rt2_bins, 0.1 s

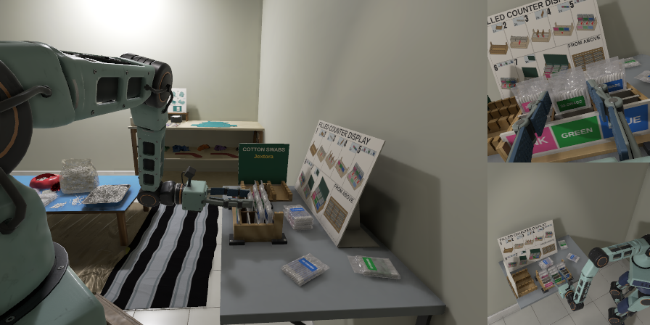R 598 134 82, 66 -74 -7, -75 -66 0, 62. Base. Camera 43 -283 400, 76 58 -28, 61 -79 3

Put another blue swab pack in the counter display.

0 121 131 138 132 137 127 140 128 128 128
